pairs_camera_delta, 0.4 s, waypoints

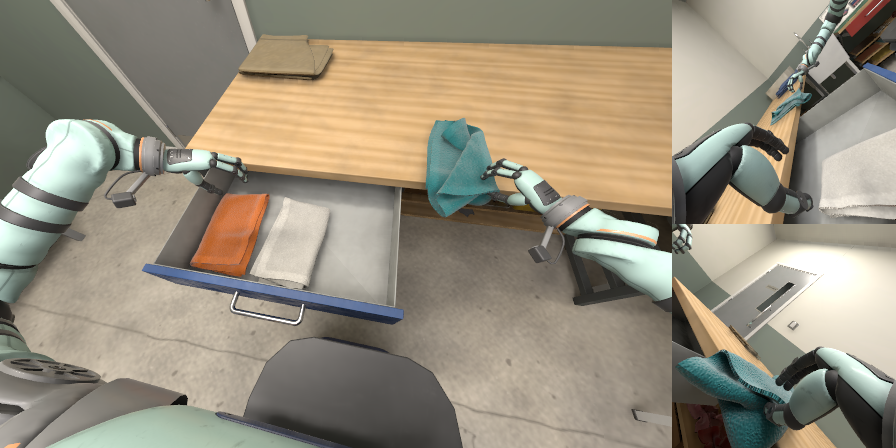R 328 -84 479, -31 -20 93, -38 -87 -31, 25, tips 13 23 104, 18 58 105, 4 63 105. L -222 -84 471, 37 37 85, -89 41 21, 53, tips 13 -6 105, 18 -72 105, 4 -72 105. Base. Head 12 46. Camera 1230, -5 -48 -87

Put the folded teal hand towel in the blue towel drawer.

R: position x=+0 y=+1 z=+0 rotation rx=+0.4 ry=-0.4 rz=-0.1 grip=-4 thumb thumb_x=+1 thumb_y=+8 thumb_z=-2 index index_x=+0 index_y=-5 index_z=-1 middle middle_x=+0 middle_y=-3 middle_z=+0 | L: position x=+0 y=+0 z=+0 rotation rx=-0.3 ry=-0.6 rz=-0.6 grip=+1 thumb thumb_x=+0 thumb_y=+0 thumb_z=+0 index index_x=+0 index_y=+0 index_z=+0 middle middle_x=+0 middle_y=+0 middle_z=+0 | base forward=-1 left=+0 turn_left=+0.0
